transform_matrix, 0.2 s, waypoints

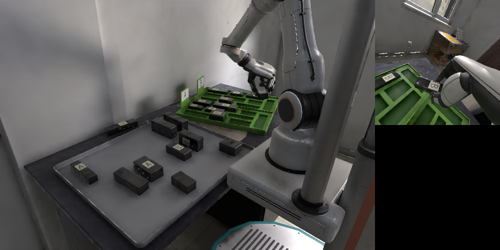R 396 -379 123, -1 -24 -97, -78 -61 16, 18, tips 22 39 176, 21 93 177, 10 64 89, -14 60 80, -31 59 72. Camera -192 732 573, 62 -63 -46, -71 -70 0
matrix: 0.627 -0.779 -0.011 0.396 -0.758 -0.607 -0.239 -0.379 0.179 0.158 -0.971 0.123; gripper: 0.018; thumb: 0.022 0.039 0.176; index: 0.021 0.093 0.177; middle: 0.010 0.064 0.089; ring: -0.014 0.060 0.080; little: -0.031 0.059 0.072

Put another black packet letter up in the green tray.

matrix: 0.453 -0.887 0.093 0.404 -0.822 -0.456 -0.340 -0.442 0.344 0.078 -0.936 0.104; gripper: 0.002; thumb: 0.025 0.074 0.164; index: 0.027 0.058 0.164; little: -0.030 0.059 0.073
